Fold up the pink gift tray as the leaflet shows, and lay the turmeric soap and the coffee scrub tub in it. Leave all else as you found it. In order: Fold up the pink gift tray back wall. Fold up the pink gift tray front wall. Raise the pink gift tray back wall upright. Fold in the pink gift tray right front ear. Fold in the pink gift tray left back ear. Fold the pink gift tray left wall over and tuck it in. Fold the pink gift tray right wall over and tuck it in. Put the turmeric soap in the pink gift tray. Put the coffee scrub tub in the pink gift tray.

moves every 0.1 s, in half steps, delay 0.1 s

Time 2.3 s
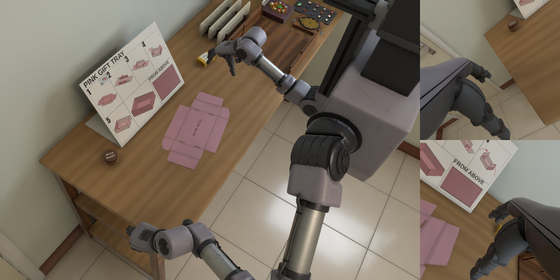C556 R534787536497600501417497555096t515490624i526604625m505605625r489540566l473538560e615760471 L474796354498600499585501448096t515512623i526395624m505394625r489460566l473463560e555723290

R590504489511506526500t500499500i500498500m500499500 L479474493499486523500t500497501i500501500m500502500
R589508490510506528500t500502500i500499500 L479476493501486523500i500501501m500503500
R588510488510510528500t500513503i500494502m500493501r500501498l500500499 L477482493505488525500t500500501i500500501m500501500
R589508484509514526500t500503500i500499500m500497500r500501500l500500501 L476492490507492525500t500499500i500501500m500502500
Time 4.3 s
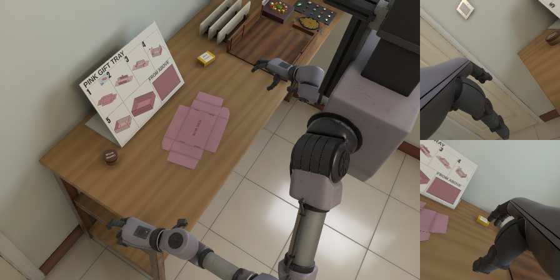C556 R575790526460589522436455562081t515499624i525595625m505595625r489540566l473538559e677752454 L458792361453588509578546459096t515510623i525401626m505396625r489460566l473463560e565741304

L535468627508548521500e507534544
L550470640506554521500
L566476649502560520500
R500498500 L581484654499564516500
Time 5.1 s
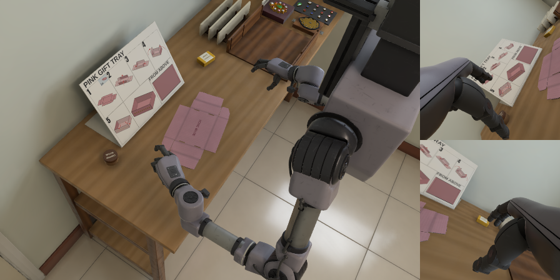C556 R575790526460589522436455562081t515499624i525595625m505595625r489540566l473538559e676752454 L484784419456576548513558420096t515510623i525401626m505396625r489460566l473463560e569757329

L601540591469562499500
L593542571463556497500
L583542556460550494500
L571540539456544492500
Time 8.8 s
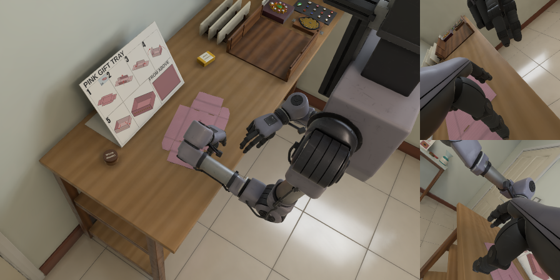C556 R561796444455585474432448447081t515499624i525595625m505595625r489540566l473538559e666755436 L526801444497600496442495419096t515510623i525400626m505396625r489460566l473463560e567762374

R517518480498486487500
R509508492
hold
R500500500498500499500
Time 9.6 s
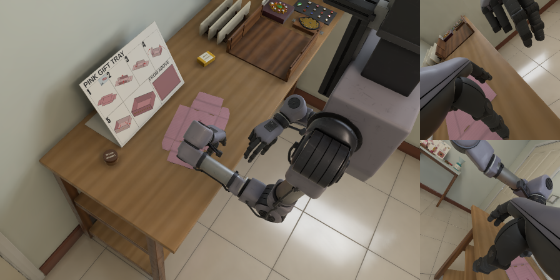C556 R564799440464588469433453443081t515499624i525595625m505595625r489540566l473538559e664755436 L526801443497600496442495419096t515510623i525400626m505396625r489460566l473463560e567762374

B528479515
B538472520
B546466524
B549464526
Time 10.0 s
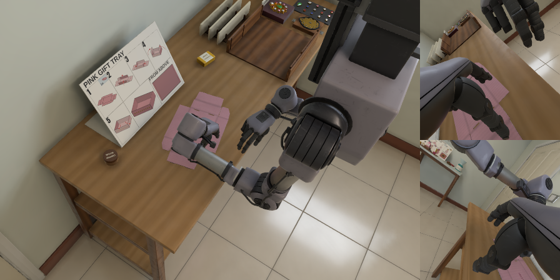C556 R557799452466588468436453440081t515499624i525595625m505595625r489540566l473538559e658755450 L519801454497600496446495416096t515510623i525400626m505396625r489460566l473463560e564762385

B551463527
R500500500 B548466525
B543469523
B534475518
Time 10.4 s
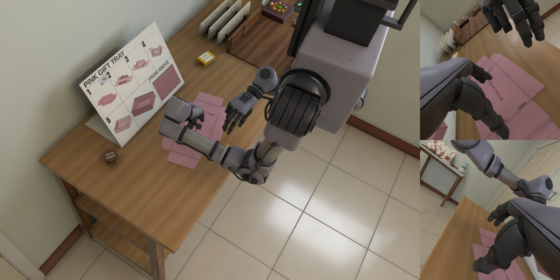C556 R543799472468588465440453435081t515499624i525595625m505595625r489540566l473538559e645755478 L505801471497600496452495412096t515510623i525400626m505396625r489460566l473463560e555762405

B524482513
B512491507
hold
hold
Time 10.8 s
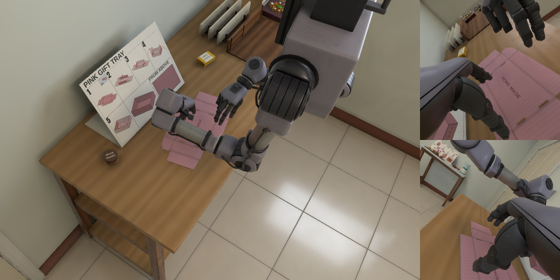C556 R537799480469588464443453433081t515499624i525595625m505595625r489540566l473538559e637755492 L499801478497600495455495411096t515510623i525400626m505396625r489460566l473463560e550762416

hold
hold
hold
hold
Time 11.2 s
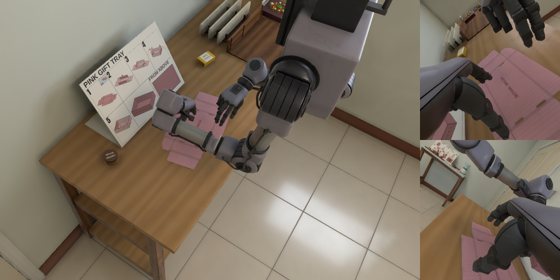C556 R538799479469588464443453433081t515499624i525595625m505595625r489540566l473538559e637755491 L499801477497600495455495411096t515510623i525400626m505396625r489460566l473463560e550762415

hold
R500504500 L500504500
R500510500e500510500 L500510500e500510500
R500512500e500514500 L500512500e500514500
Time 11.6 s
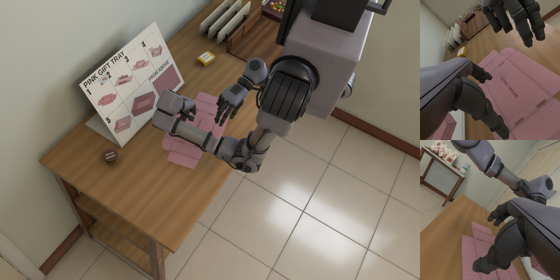C556 R538800479469588464443453433081t515499624i525595625m505595625r489540566l473538559e637755491 L499802477497600495455495411096t515510623i525400626m505396625r489460566l473463560e550762415

hold
hold
L500500500
hold
hold
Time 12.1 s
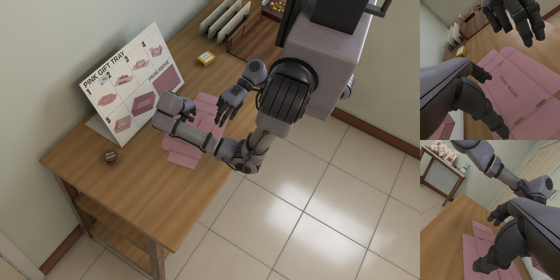C556 R538801479469588464443453433081t515499624i525595625m505595625r489540566l473538559e637757492 L499803477497600495455495411096t515510623i525400626m505396625r489460566l473463560e550764415

R500520500t500503500i500497500m500497500 L500520500t500498501i500499499m500503500
R499538502t500508501i500496501r500500499 L499542502t500493502r500500499l500500499
R501548503t500502500i500499500m500499500r500500499 L499556502t500498501i500497499m500501500l500499500
R501552503t500504500i500497500m500497500r500501500 L499558502t500498501i500496499m500501500l500499500
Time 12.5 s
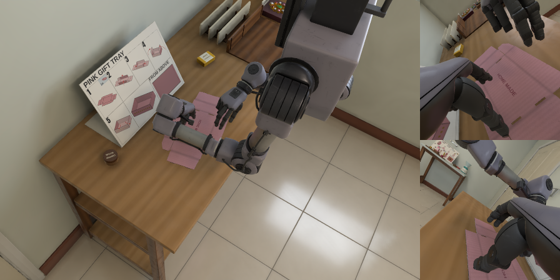C556 R538806480470588464443453433074t515503625i525592626m505592625r489540566l473538559e636757492 L499809478498600495455495411091t515506625i525402627m505398625r489460566l473463559e550764415

R499552502t500503500m500495500r500500501 L501554503t500491502i501500500m500506501r500500498l500500499
R499546502t500504500i500496500 L502550501t500502499i500499499m500501500r500500501l500501500
R497532501t500504500i500495500m500495500 L500540500500500500500t500497500i500501500m500502500r500499500
R496518501t500504500m500495500 L500528500t500507498i500498499m500497499r500500501l500500501
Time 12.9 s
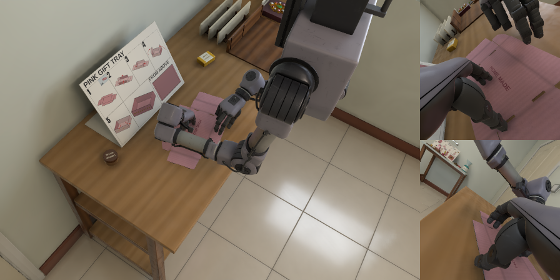C556 R538816480469588464443453433066t515507625i524589626m505588625r489540566l473538559e633758492 L499820478498600495455495411086t515502626i525401626m505402625r489460565l473463559e550764415

R494512500t499503500i500496500 L501528496
R491510501t499505500r500500499 L502530494m500494501
R487508502t499512499i499493500m500494499r500500497l500500498 L506532494i500498500m500493503
R486506504t498497500i500498500m500499500r500500499l500500501 L513530493i500499500m500493503
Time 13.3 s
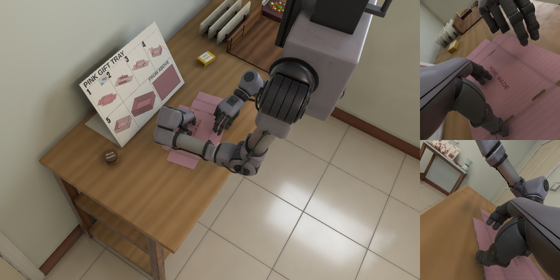C556 R536817481470589464442453433054t517515624i524584626m505583625r489540566l473538559e632759493 L499821478499600500455499411092t515507624i525399625m505402623r489460566l473462560e549764414

R488504505t497494500r500500501l500500501 Lm500493503
R487502502t494492501l500500501 L513530492i500498499m500491503
R491502501t492493500r500500501 Lm500490503
R493502502t490493500m500501500 L515530492i500498499m500489503
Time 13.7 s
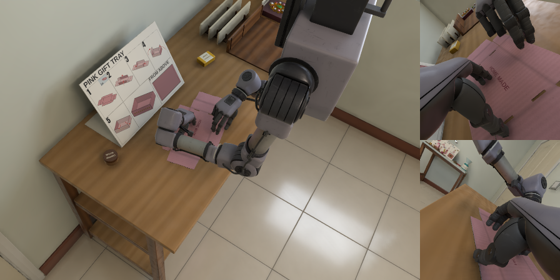C556 R535817481471589464442454433054t522513624i524582626m505582625r489540566l473538560e630760494 L499821478499600501455500410092t515508624i525400626m505403624r489460566l473462560e550764413

R495500503499498502500
R494498505t488494500 Lm500488503
R494494506497496501500t487494500 Lm500487503
R496490507498496499500t486495500 Li500501500
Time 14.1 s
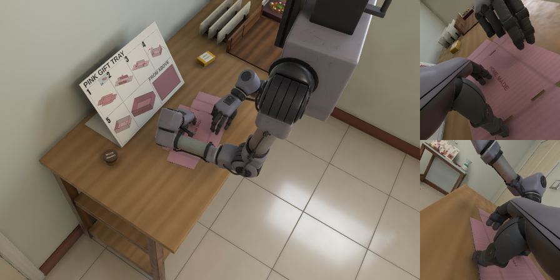C556 R534817481472589463441454433057t522510624i524582626m505583625r489540566l473538560e630760494 L499821478498600501456500410093t515508624i526398625m505402625r489460566l473462560e551764413

R495484509496496499500t485496499
R495480509496494499500t484500499 Lm500488501
R489476509497494497500t487504499 Lm500491501
R482472511497494497500t487506499
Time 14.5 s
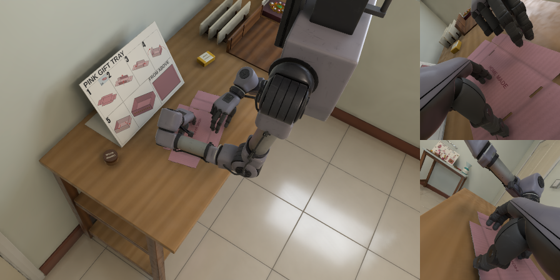C556 R534814481476588459442453434065t516503625i524582626m505583625r489540566l473538560e629761495 L499821478498600502457501410095t515508624i525399625m505397625r489460566l473462560e551764413

R474474515t487509499
R469478518t486511498 Lm500493501
R465484518t484512498
R461490517t483514498 Lm500493501
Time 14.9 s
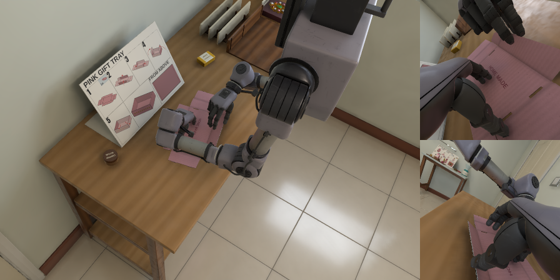C556 R531810482479588457440454434065t521502624i524582626m505583625r489540566l473538560e626762497 L499821478498600502457501410095t515508624i525399625m505398625r489460566l473462560e551764412

R457498516t483514499
R456506513505498512500t479515498
R459514510506500514500t477516499
R460520506505500516500t475515499 Lm500493502
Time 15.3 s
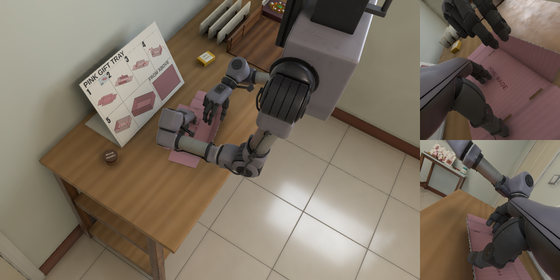C556 R526807485480589459439456434061t528507623i524582626m505583625r489540566l473538560e621763499 L500821479498600502457501410095t515508624i525399625m505398625r489460566l473462560e551764412

R469530499505500518500t478510500
R488510498501502515500t502497501
R501502504t509492502 Lm500498502
R503500503t510491501 Lm500498502
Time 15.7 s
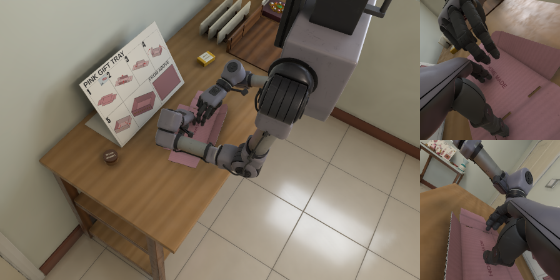C556 R519810486471588463442453433049t507518623i524582626m505583625r489540566l473538560e618764499 L500821478499600502456501410096t515508624i525399625m505395625r489460566l473462560e551765412

R520494496501500503500 Lm500498502
R541490490503502503500 L512530495t500499501m500499503
R555494484 L509526497m500500503
R557496485t500499500i500502500m500501500 L503520499t499500500i500499500m500499502
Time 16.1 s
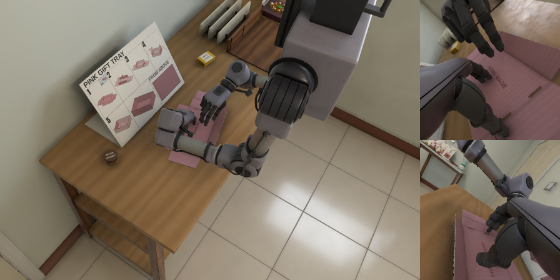C556 R524809484469588464442453433057t515511624i524582626m505583625r489540566l473538560e622763497 L500821478499600502456501410096t515508624i525399625m505396625r489460566l473462560e551764412

R538478499503494497500t500497500i500503500m500503500 L499512497t500502499i500498500m500497502
R512458516508488494500t500499500i500501500m500501500 L495500494t499500500i500500501m500500501
R495460530513484493500t500496500i500504500m500504500 L494478492t500498501i500502501m500499500
R494474532513482493500t500499500i500501500m500501500 L497456491493498502500t500496500i500504500m500502499
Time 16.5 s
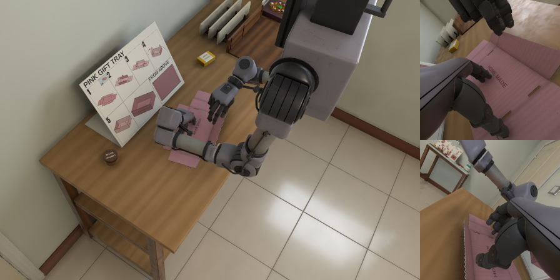C556 R530803485473590467445457428061t515509624i524584626m505585625r489540566l473538560e628761497 L499820477499600498455498411096t515509624i526397625m505393626r489460566l473462560e549764413

R494484532513480492500t500495500i500504500m500504500 L499444485503494499500i500504500m500505499
R494492532513480492500t500499500i500501500m500501500 L500450481513490493500t500497500i500504500m500506500
R494496532513482492500t500496500i500504500m500504500 L497456484518488491500i500504500m500505500
R494498532513482492500t500499500i500501500m500501500 L490460493520488490500t500497501i500504500m500505500
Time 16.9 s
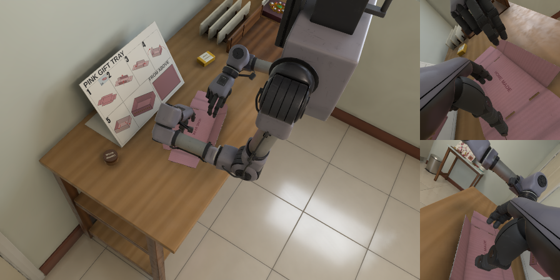C556 R530800492482595473454468417067t515506624i524588626m505588625r489540566l473538560e622763506 L499809474501600503460503408089t515505624i525403626m505399626r489460566l473462560e550765410

R492498533516482490500t500496500i500504500m500504500 L481466507523492488500t500494500i500504500m500504500
R490500531516482490500t500499500i500501500m500501500 L474474517525496489500t500501500i500504500m500506500
R489504528518486491500t500496500i500504500m500504500 L468484530524500491500t500507499i500504500
R490508524520488490500t500493500i501507500m500507500 L463492537524504491500i500504500m500506500
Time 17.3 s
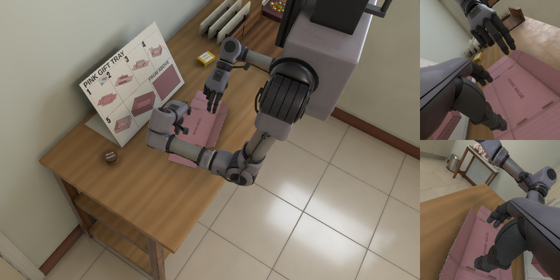C556 R528800499492598482463480409073t515503624i524591626m505591625r489540566l473538560e614764512 L495802477508598519465521409080t515501625i525408626m505405625r489460566l473462560e546764405

R488512517520494490500t500490500i501509500m500510500 L461498544524506491500i500504500m500505500
R486518510522498490500i501507500 L459508544524506491500i500504500m500506500
R485534501521500492500 L461526544524506491500i500504500m500505500
R483546493519502493500i500501500 L465540537519504491500i500504500m500505500
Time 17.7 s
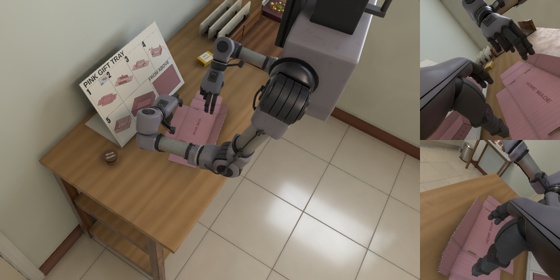C556 R526803503499600497466497406092t514493624i525600626m505600625r489540566l473538560e608765512 L487802487516592536464539415081t515508624i524413626m505412625r489460566l473462560e535762411

R487548489512502495500 L478546524512502495500t500497501i500500499m500501500
R491540489507502498500 L488542511t500486502i500504500m500504499r500500499l500500499
R498524493 L499526504502500501500t500497500i500501500m500502500r500500501l500500499
Lt500497499m500502500l500501500
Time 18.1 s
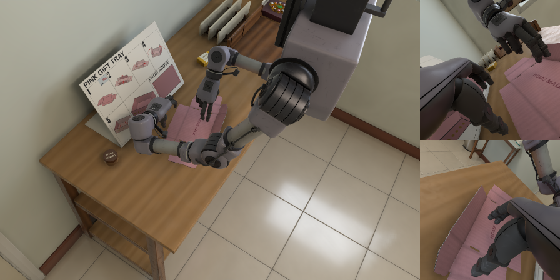C556 R524812501502600505465505407093t514493624i525601626m505601625r489540566l473538560e604765506 L482811492520588542464547420071t515501625i524416625m505416625r489460565l473462559e526758416

Lt500499499r500500501l500500501
Lt500493500
Lt500490500
Lt500495501i500503500m500503500r500500499l500500499
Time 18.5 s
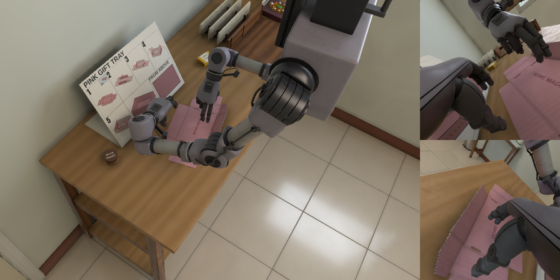C556 R524813501502600505465505407093t514493624i525601626m505601625r489540566l473538560e604765506 L483811492520588543463547420066t515498625i524417625m505417625r489460567l473462560e526758416

L500502500t501482499i499510499m500510498r500500497l500500498
Lt500500499i500499500m500499500r500500499l500500499
R500502500500498500500 Lt500502499i501493500m500493500r500500501
R499508504 L498502499l500500501
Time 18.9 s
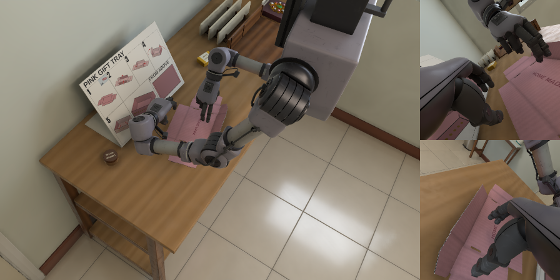C556 R524813501502600505465505407093t514493624i525601626m505601625r489540566l473538560e604765506 L483811492520588543463547420052t515487624i523421625m505421625r489460565l473462559e526758416

R496512505500498500500 L497504501500498500500r500500501
R498516508500498500500 L497506501i500499500m500499500
R498518506500496500500 L499506502500498500500t500497500i500504500m500503500
R501518504 L499506502500498500500t500492500i500503500m500503500
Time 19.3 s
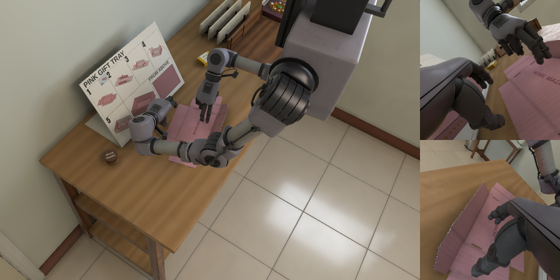C556 R523816502502600505466505406093t514493624i525601626m505601625r489540566l473538560e604765507 L482812492519588543464547419065t515493624i524413625m505413625r489460566l473462559e525758417

R499518504500498500500 L499506502500498500500t500498500i500501500m500501500
R499518502 L500506500500498500500t500499500i500501500m500501500
R499512502 L500504500m500501500
R500506500
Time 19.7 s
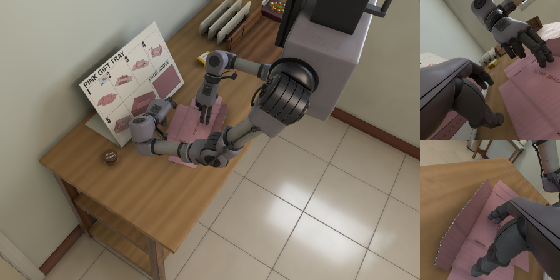C556 R523819503502600505468505405093t514493624i525601626m505601625r489540566l473538560e603765508 L482813492519588543465547419059t515489624i524416625m505416625r489460566l473462559e526758417

hold
hold
L500512500
R500504500 L500522500
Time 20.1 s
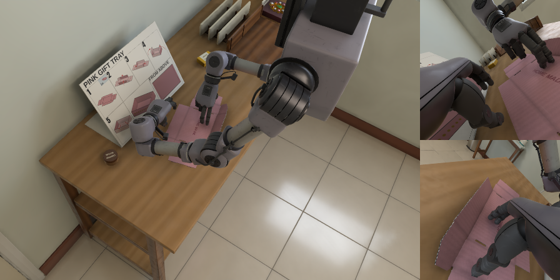C556 R523820503502600505468505405093t514493624i525601626m505601625r489540566l473538560e603765508 L482814492519588543465547419058t515489624i524417625m505417625r489460566l473462559e526758417

R500512500 L502522501
R500520500 L504514499
R499524502 L507508498
R497528503 L511508497
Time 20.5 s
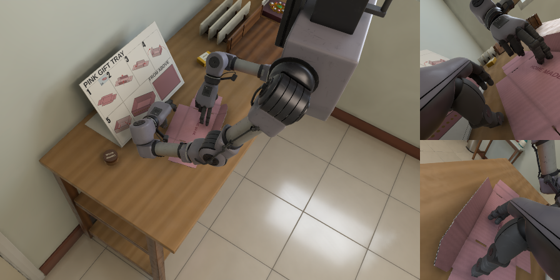C556 R523821503501600503468503405092t514493624i525600626m505600624r489540566l473538560e603765508 L482817492519588543465547419057t515488624i524417625m505417625r489460566l473462559e524757417

R494528505m500502502 L516508497
R490528505m500502503 L519506493t502502501
Rm500502504 L517506493t502503501
R497526503 L514506494t504504501
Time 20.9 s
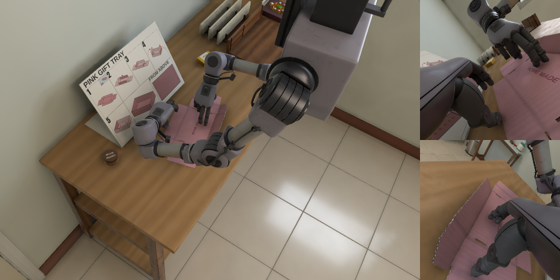C556 R521821503500600500469500405094t515493624i526602625m505601623r489540566l473538560e601765509 L484817492518588543465547419056t511487624i524417625m505417625r489460566l473462559e527758417

L513506493t506504501
R497526503i500499500m500502504 L513504493499498497500t508504501
Rm500502504 L513502493501498498500t509504501
Rm500501504 L513500493500498500500t511504501
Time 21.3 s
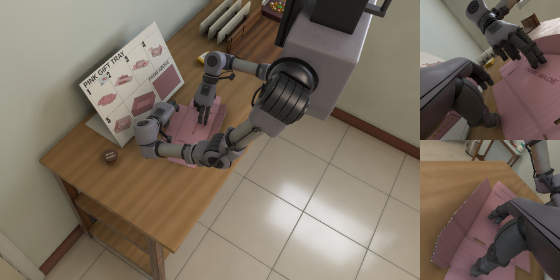C556 R521821503499600500470500405094t515493624i526601625m505602624r489540566l473538560e601765509 L485817492517589543465546419057t509488624i524417625m505417625r489460566l473462559e528759416

Ri500499500m500500504 L511496491500496500500t512503500
Ri500499500m500500504 L511492491500496500500t513502500
Rm500499504 L511488491501496503500t513501500
Ri500501500 L513486492501494503500t514500500
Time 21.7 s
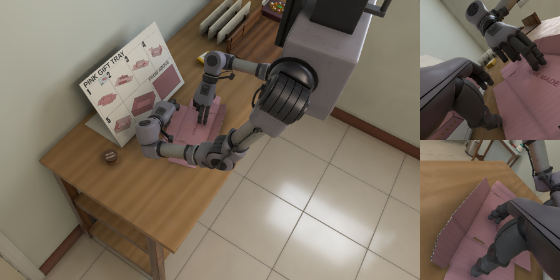C556 R520821504499600499469499405094t515493624i525600625m505603625r489540566l473538560e601765510 L485815492514588545464547419060t511492624i524417625m505417625r489460566l473462559e531760415

Ri500501500m500498504 L518484489501494503500t514499500
L525482487501494503500t514499500
L532484485t515498500
Rm500497503 L536490484499498497500
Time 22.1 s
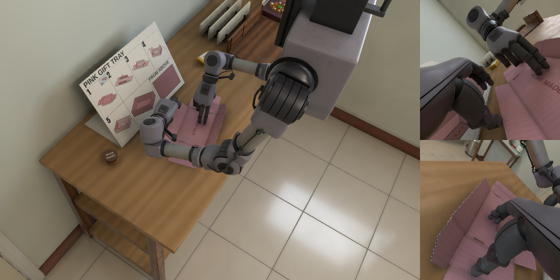C556 R520821504499600499470499405094t515493624i525601625m505603626r489540566l473538560e601765510 L487810491508588547464547419059t512491624i524417625m505417625r489460566l473462559e536762413

L541498484499498496500t516498500
L545504485
L545510485499498491500
Rm500498503 L543518489499500491500t513502501
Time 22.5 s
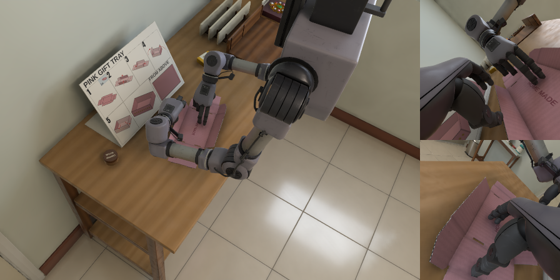C556 R520821503499600499470499405094t515492624i525601625m505601626r489540566l473538560e601765510 L492806489507588547464546419055t516487623i524417625m505417625r489460566l473462559e543764410

L540524492497502489500
Rt501500500 L529514495499502489500t506505501
L517504493499504489500t501503501
L515504492499504491500t499502500
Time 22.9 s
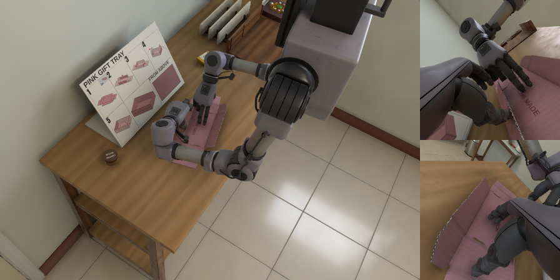C556 R520821503499600499469499405094t515493624i525601625m505602625r489540566l473538560e601765510 L498809487513588545465546418058t526490625i524417625m505417625r489460566l473462559e547764409

L510502495497502495500t497501500
Rm500497502 Lt497501500
Rm500496502 L503502497t499501500
Lt498501500
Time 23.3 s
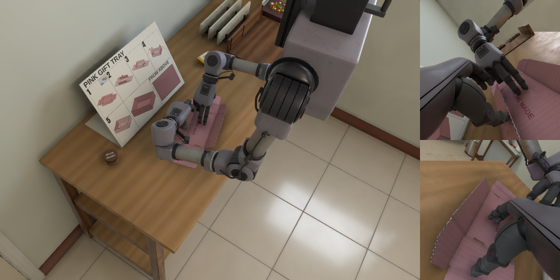C556 R520821503499600499469499405094t515492624i525601625m505602625r489540566l473538560e601765510 L500810487516588544465547419059t521490625i524417625m505417625r489460566l473462559e547764409

Rm500496503 Lt497501499
L501502498t496501499
Lt496501499
Rt500501500 Lt497501500
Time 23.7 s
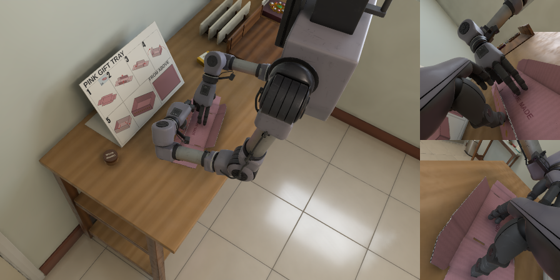C556 R520821503499600500469499405094t515492624i525601625m505602625r489540566l473538560e601765510 L500810487516589544466546418058t517490624i524417625m505417625r489460566l473462559e547764409

hold
Rt500502500m500495503
Rt500503501m500495504
Rt501504501
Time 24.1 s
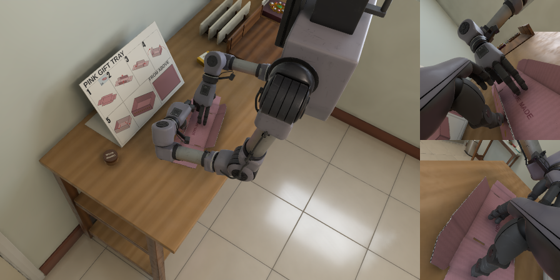C556 R520821503499600500469499405094t515493624i525601625m505602625r489540566l473538560e601765510 L500810487516589544466547418058t514490624i524417625m505417625r489460566l473462559e547764409

L487498502501500498500t501500500
L468492507499502496500
R508526501 L452492512
R513520498 L447496515t501501500i500499500
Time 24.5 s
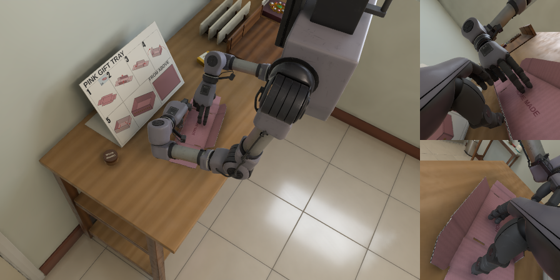C556 R520821503499600500469499405091t516495625i525601625m505602625r489540566l473538560e601765510 L496809488518588543466547419058t515490624i524417625m505417625r489460566l473462559e543764410

R517510499t500500499i500502500m500497503 L460486506497500501500t500503500i500497500m500497500
R519498500t499498500i500500501m500495503 L488466492495498503500t500501500i500499500m500499500
R521480507t499493499i500503500m500499502 L507460477491496503500t500503500i500497500m500496500
R514456515t499497500i500499500m500496501 L512470468486494504500t500501500i500499500m500500501
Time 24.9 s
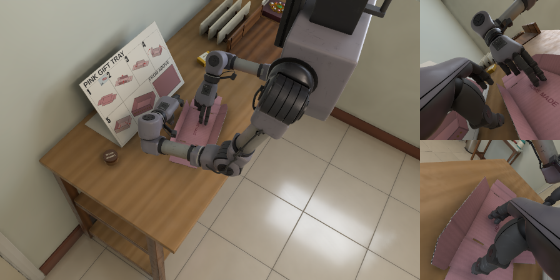C556 R523820503501600503468503405092t515494624i526602625m505600628r489540566l473538560e603765509 L490804488517590541466545417061t515491624i524415625m505415625r489460566l473462559e536762412

R501440509497500501500t500499500m500501498 L508478463484494505500t500504500i500496500m500496500
R496442492486500506500t500502501i500501500m500505497 L508486463483494507500t500501500i500500501m500501500
R500452479479502508500t500503500i500501499m500503497 L513494460483494507500t500503500i500497500m500497500
R507462473477504507500t500504500i500501499m500499498 L512498462484496505500t500501500i500500499m500499500
